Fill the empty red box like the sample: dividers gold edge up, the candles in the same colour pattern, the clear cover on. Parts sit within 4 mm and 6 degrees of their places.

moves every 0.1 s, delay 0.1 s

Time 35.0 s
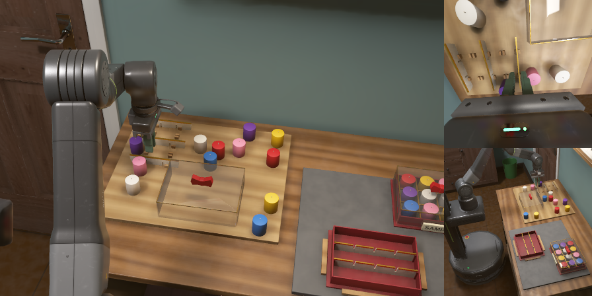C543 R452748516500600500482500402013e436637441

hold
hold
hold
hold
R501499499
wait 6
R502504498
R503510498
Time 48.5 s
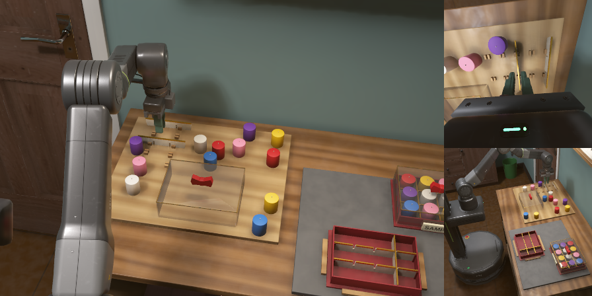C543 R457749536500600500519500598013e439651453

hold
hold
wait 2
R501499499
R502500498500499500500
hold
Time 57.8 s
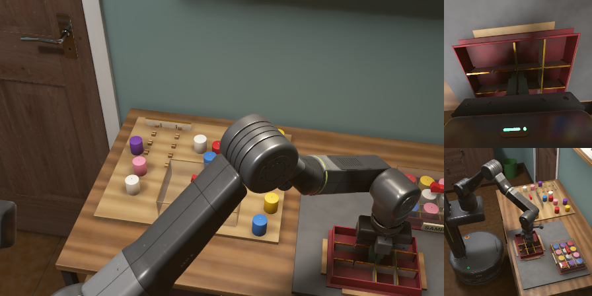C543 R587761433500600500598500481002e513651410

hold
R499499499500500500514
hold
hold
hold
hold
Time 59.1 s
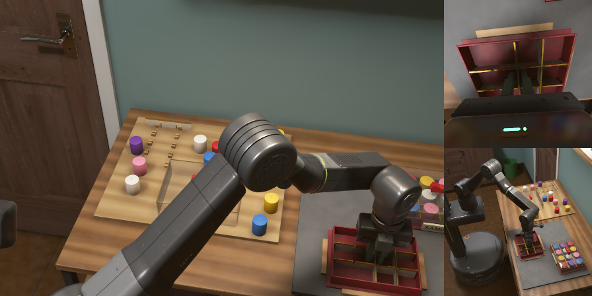C543 R587754434500600500598500482016e511648409

R477472521500492500500
R467481530500488500497
R462490534500487500500
R461495535501487500500
R461498536501486500500
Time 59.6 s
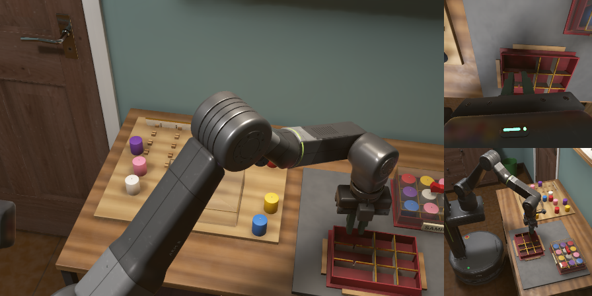C543 R572746448500600500600500501013e498640414

R461498536500486500500
R461498536500487500500
R461498536500487500500
R461498536500486501500
R461498536501486501500
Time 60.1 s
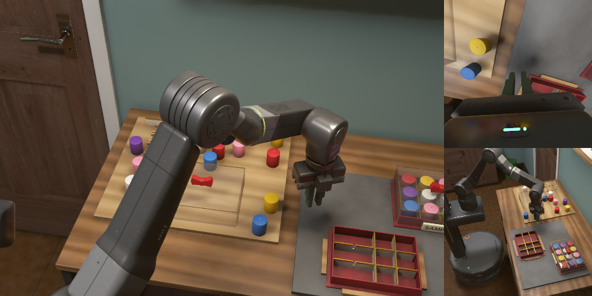C543 R548745470500600499596500530013e486637423

R461498536501486500500
R460498536500486500500
R460499536500487500500
R461499536501487500500
R461498536501486500500
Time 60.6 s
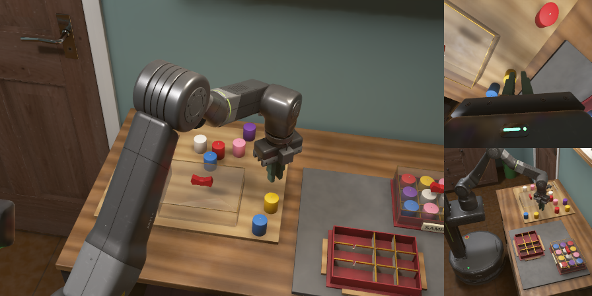C543 R529745489500600500586500551013e474637432

R461498536500486500500
R461498536500487500500
R461498536500487500500
R461498536500486500500
R461499536501486501500
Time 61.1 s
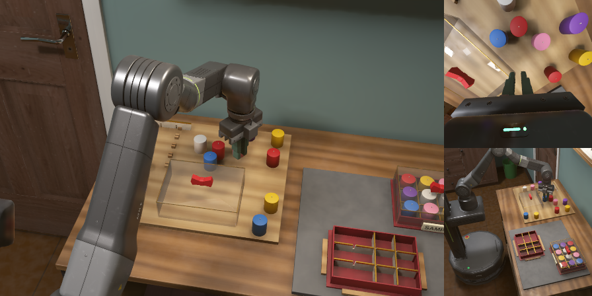C543 R505744511501600499567500574013e463642441

R461499536501486501500
R461498535500487500500
R461498536500487500500
R461499536501486500500
R462499536501486500500
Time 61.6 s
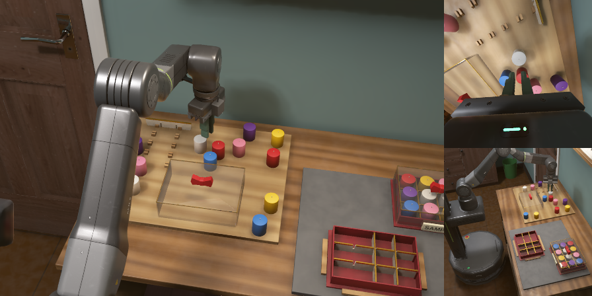C543 R486744530500600500548500588013e452650452

R462498535500487500500
R462500535500487500500
R464502534501487501500
R470506528501489501500
R477509521500492500500
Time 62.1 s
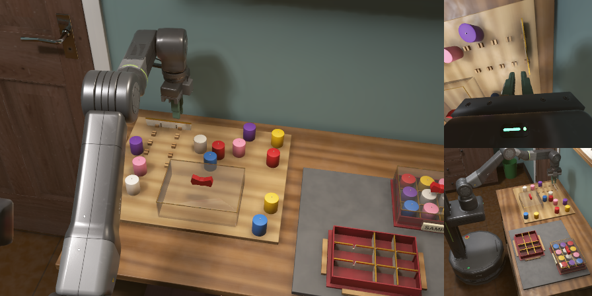C543 R465744550500600500524500597013e443666463

R486510512500495500500
R494508505
R499504500
hold
hold
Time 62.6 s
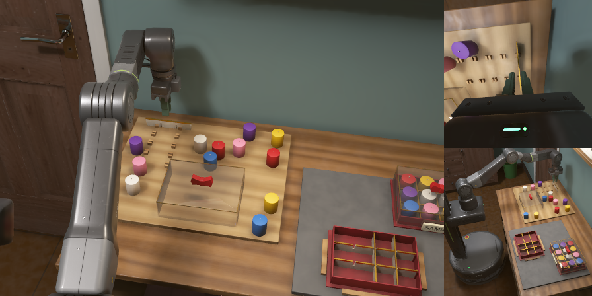C543 R460749555500600499518501598013e441672466

hold
hold
hold
hold
R501499499
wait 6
R500504499
R501509500
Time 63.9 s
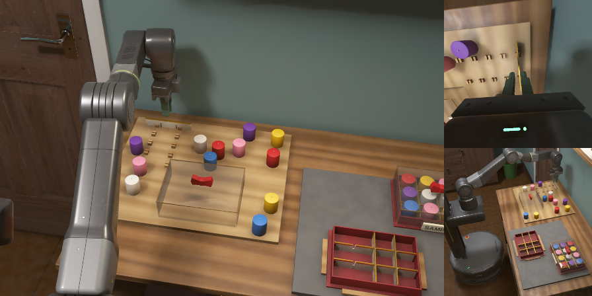C543 R460749555500600500518500598013e441673466

R501516500
R501521500
R500521500
R500517499
R500511499
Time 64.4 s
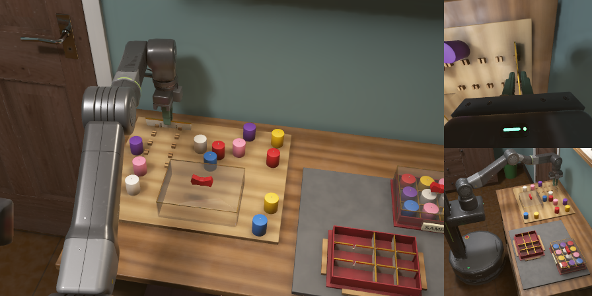C543 R461759555500600499518501598013e441677468

R500506499
R500503499
hold
hold
R500499499500500500487
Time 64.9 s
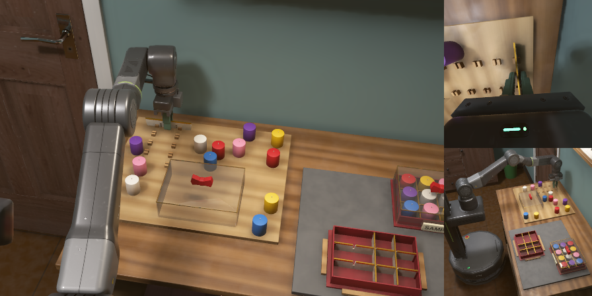C543 R461762555500600500518500598013e441678468

hold
hold
hold
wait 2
R500492499
R501483498
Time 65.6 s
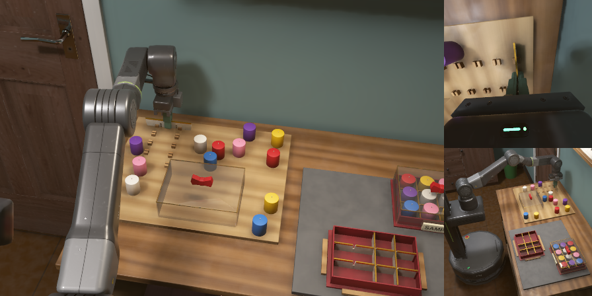C543 R461761555500600499518501598002e441678468

R503471496501501500500
R507464492501503500500
R518467480500507500500
R529477469499511500500
R536487463500513500500
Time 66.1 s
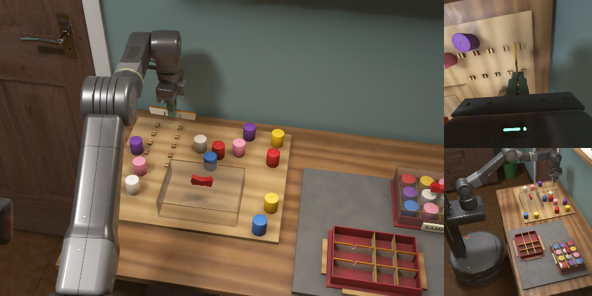C543 R468746547500600500529500596002e445662460

R537494460500514500500
R538498459500515500500
R538499460500515500500
R538499460499515500500
R537498460499515500500
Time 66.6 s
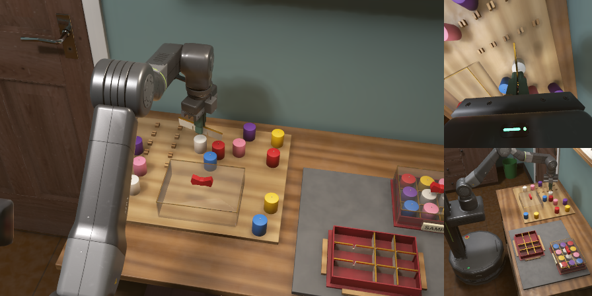C543 R489745525500600500554500584002e456647448

R537498460500515500500
R538499459500515499500
R538499459499514499500
R537499460500514500500
R537499460500515500500
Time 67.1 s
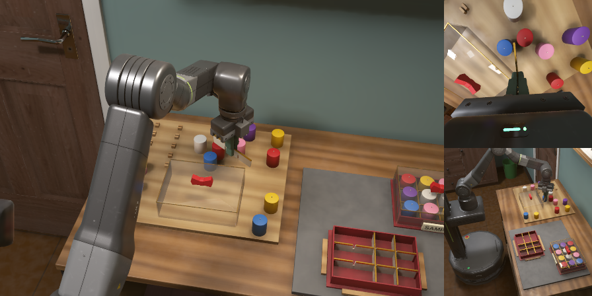C543 R513744501500600501578500563002e466638437

R538499460499515500500
R538498460500515500500
R537498460500515500500
R537499460499515499500
R537499460499514499500
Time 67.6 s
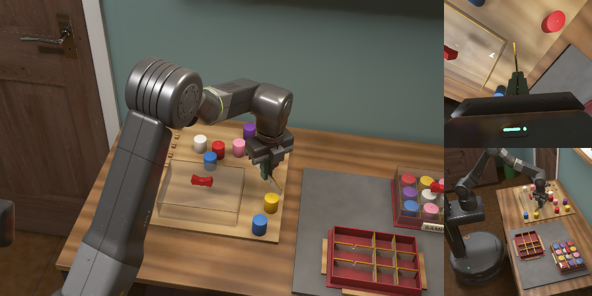C543 R534744479500600500593500538002e477635427

R537499460500514500500
R537499460500515500500
R537499460500515500500
R537498460500515499500
R537498460500515499500
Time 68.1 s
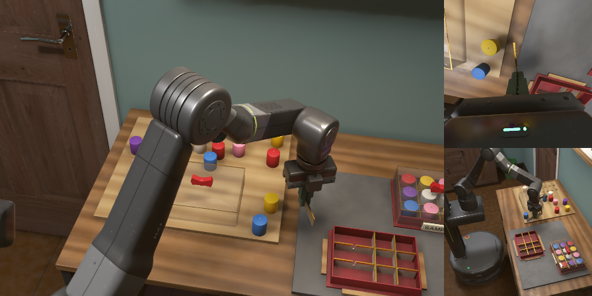C543 R553744459500600500599500513002e488634417

R536499461500515500500
R536501461499514500500
R535503462499514499500
R529507468500512499500
R521511476500509500500
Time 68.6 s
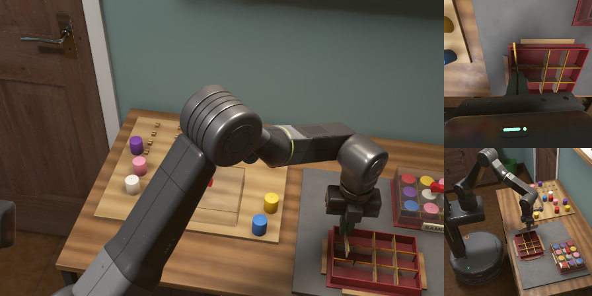C543 R574746437500600500599500485002e500638409

R512511486500505500500
R505510494
R500505498
hold
hold
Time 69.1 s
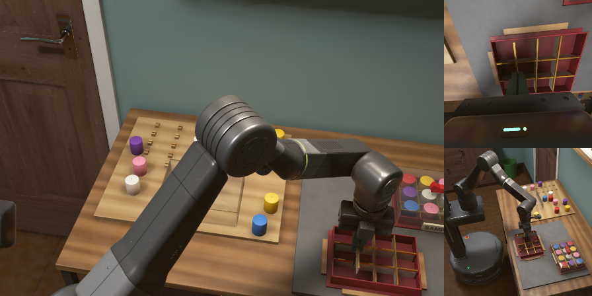C543 R576750435500600500598500482002e503641408

hold
R499499500
hold
R499499500
R498499501
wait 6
R499503499
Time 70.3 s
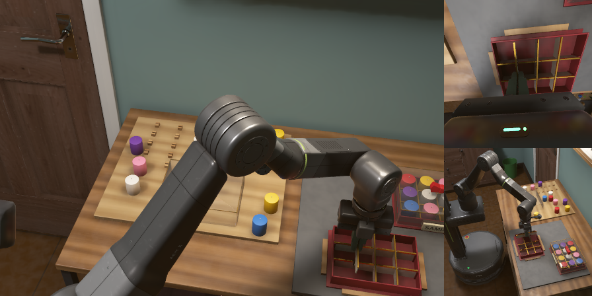C543 R576750435500600500598500482002e503641408

R499508499
R499512499
R499512499
R499512499
R499512499
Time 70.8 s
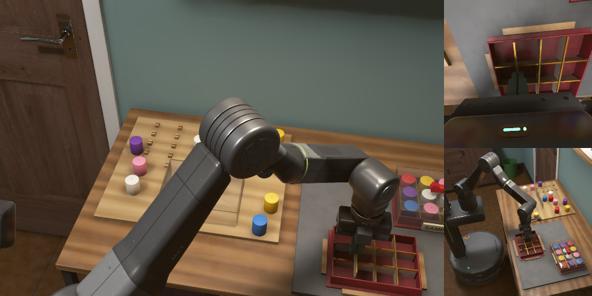C543 R576757435500600500598500482002e505643410

R499511499
R499509500
hold
hold
R499499499
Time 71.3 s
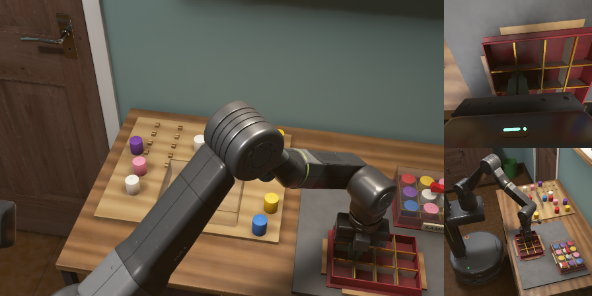C543 R576761435500600500598500482002e507645411

hold
hold
hold
R499499500500501500514
hold
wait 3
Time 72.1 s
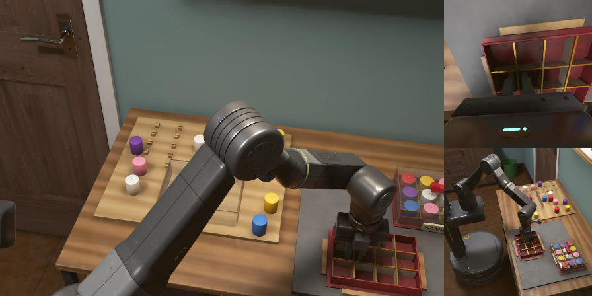C543 R576761435500600500598500481016e507645411

hold
hold
hold
hold
hold
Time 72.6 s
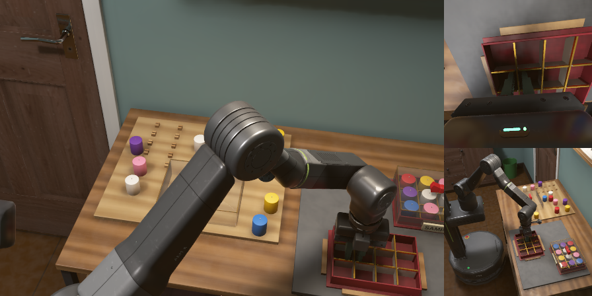C543 R576761435500600500598500481016e507645411

hold
hold
hold
hold
hold
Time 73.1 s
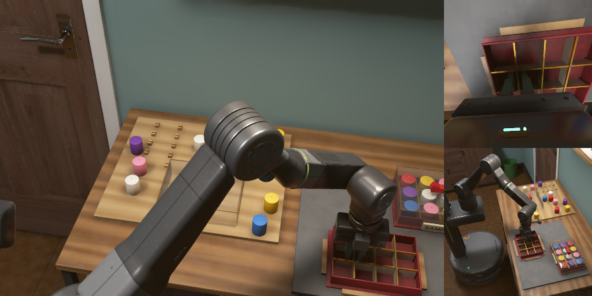C543 R576761435500600500598500481016e507645411

R499493499
R499485500
R497476505
R492471512500501499500
R485474525500504500500
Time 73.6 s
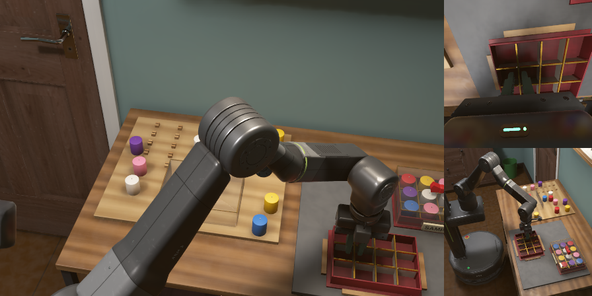C543 R575752438500600500598500481016e503641410

R480482537500506500534
R477490544500506500500
R476494546500506500500
R476497546500506500500
R476497545500506500500
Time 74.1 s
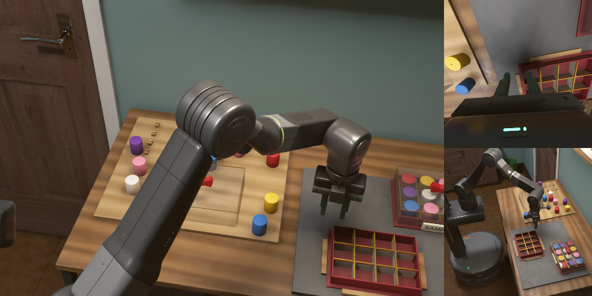C543 R562746464500600499595500468050e494641420

R476497545501507500500
R476497545501507500500
R476497545500506500500
R476497546500506500500
R476498546501506500500
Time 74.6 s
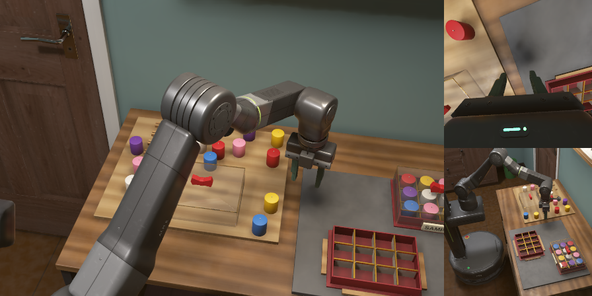C543 R549745490500600500590500456050e487646432

R476497545501506500500
R477498544500506500500
R478499542500506500500
R481501536501505500500
R485503528501504500500
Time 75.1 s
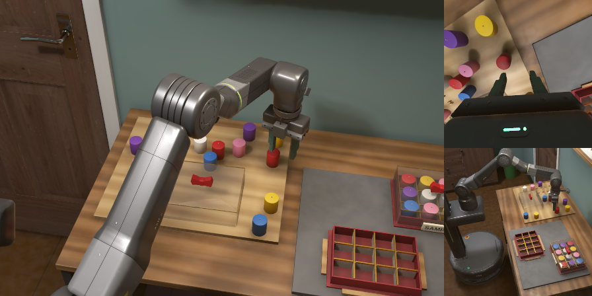C543 R538745511500600500585500448050e481655445

R490505517
R494506508500501500500
hold
R499500500
hold
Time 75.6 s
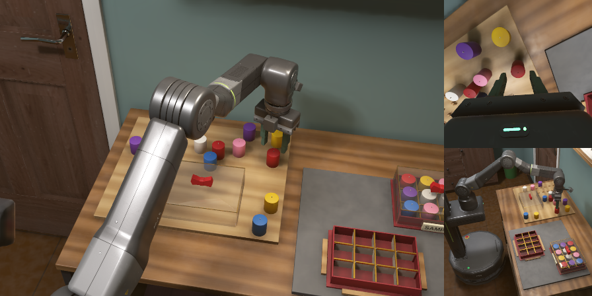C543 R535747517500600500584500446050e480659448

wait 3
R499499498
hold
hold
R500499499
hold
R499499499
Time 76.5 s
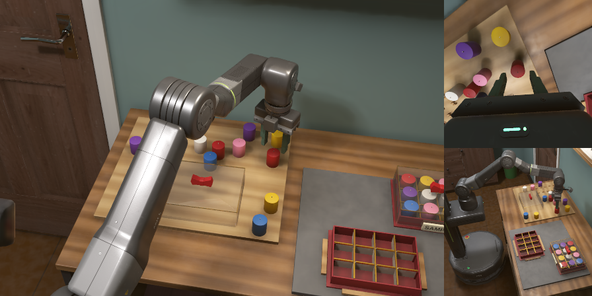C543 R536747516500600500584500446050e480659448

R499501499
R499506500
R499511500
R499515499
R499514499
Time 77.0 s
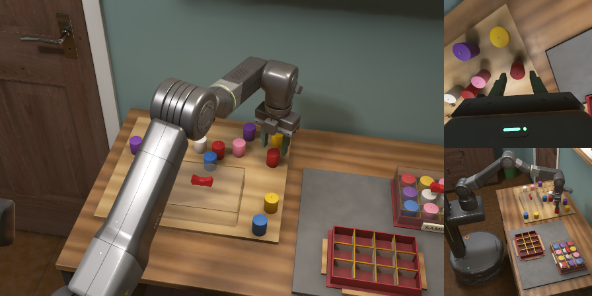C543 R536751516500600500584500446050e481660449

R499510499
R499504500
R500501500
hold
R499499499
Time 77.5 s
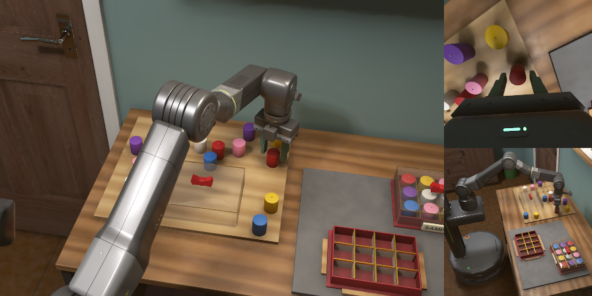C543 R536755516500600500584500446050e481662449

R499499499500500500475
R499499499
hold
hold
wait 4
R499492499
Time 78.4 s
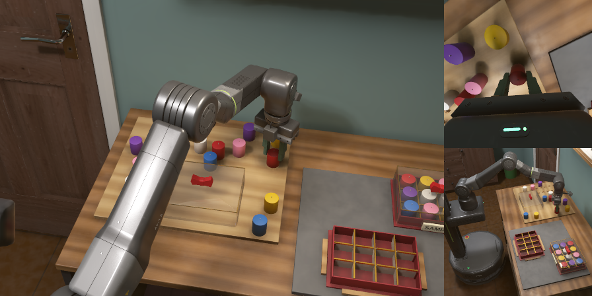C543 R536755516500600500584500446035e481662449

R500484498
R503474493501501500500
R508468485500502500500
R517472473500503500500
R524482463500504500500
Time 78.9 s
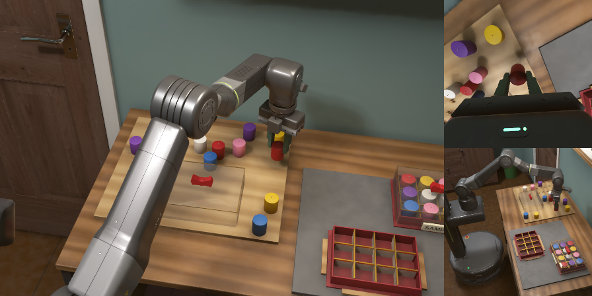C543 R542742508500600500582500443035e482654443

R529491456500505500500
R529496455500505500500
R529499455500505500500
R529499455500505500500
R529498455499505500500
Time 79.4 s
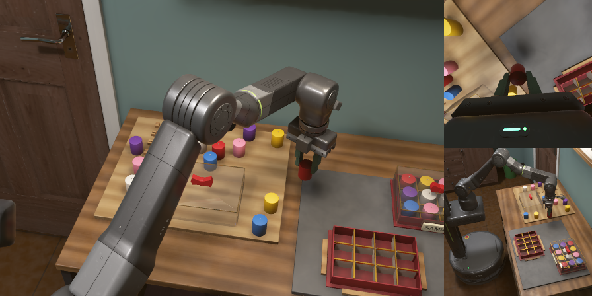C543 R558741483499600500576501435035e490646431

R529498455499505499500
R529499456500505499500
R529498456500505500500
R529498455500505500500
R529499455500505500500
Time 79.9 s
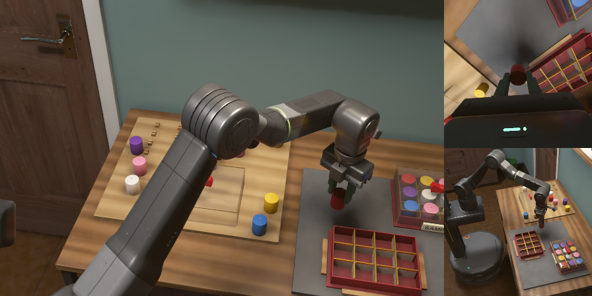C543 R575741458500600500569501428035e499644419

R529498455500505500500
R529498455499505500500
R529498455499505499500
R529499456500505499500
R528500456500505500500
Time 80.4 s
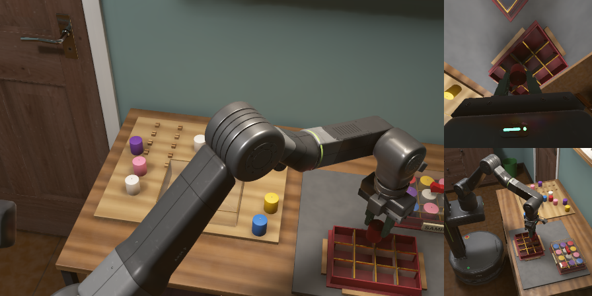C543 R592740434500600500562500421035e509646408

R527501458500505500500
R523502464500505499500
R518504472500503499500
R511506482500502500500
R505505490
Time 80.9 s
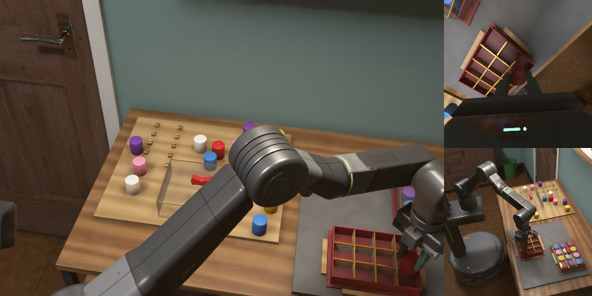C543 R602743418500600500557501418035e517651400

R501503496
hold
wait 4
R498499501
hold
hold
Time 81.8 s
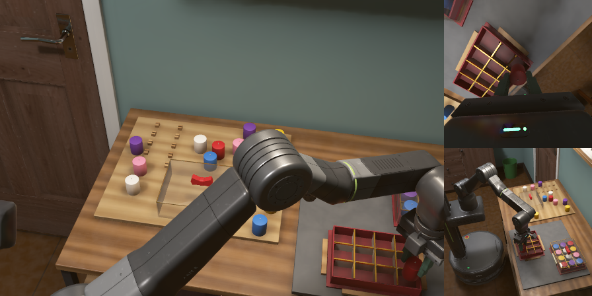C543 R602744418500600500557500418035e518651400

hold
R500505499
R500513499
R499518499
R499519499
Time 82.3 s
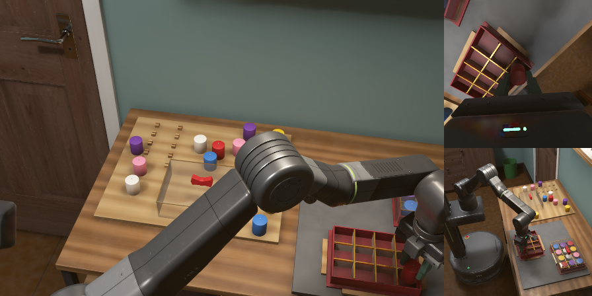C543 R603749418500600500557500418035e519654401

R499515500
R499509500500500500510
R499503500500500499508
R499500499
hold
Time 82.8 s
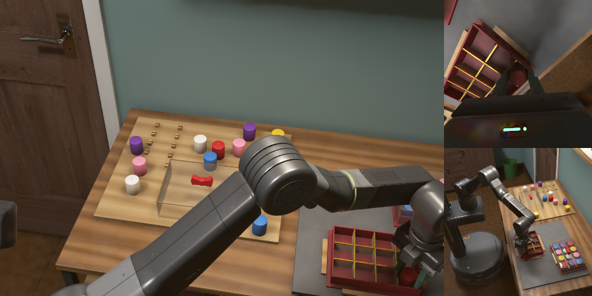C543 R603754418500600500557500418045e520655401

hold
hold
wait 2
R499492500
R498484501
R493480509
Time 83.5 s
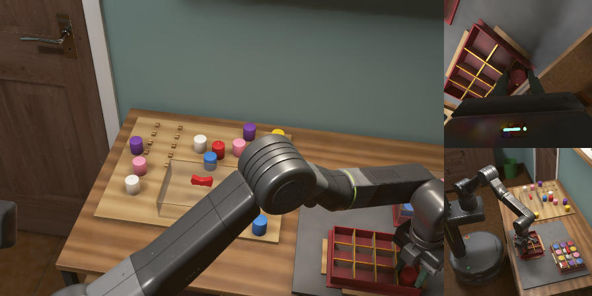C543 R602750419500600500556500417043e519654401

R487481519
R478486531
R472492540501500499508
R469496546
R469498546501500499500
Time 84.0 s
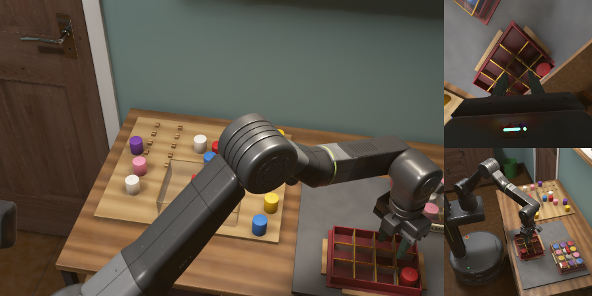C543 R589745439502600501557500417043e510647409

R469499546
R469498545501500499500
R469498545
R468498545501500499500
R468499546
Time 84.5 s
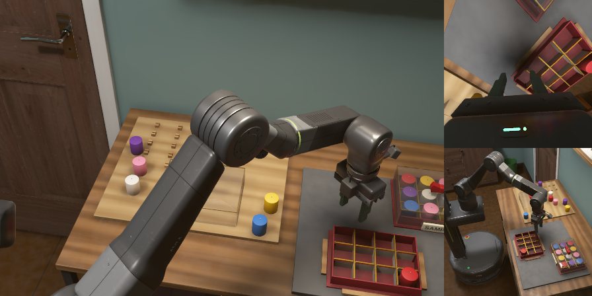C543 R572745465503600502556500417051e499645420

R469498546501500499500
R470498545
R469498545501500499500
R469499545
R469499545501500499500
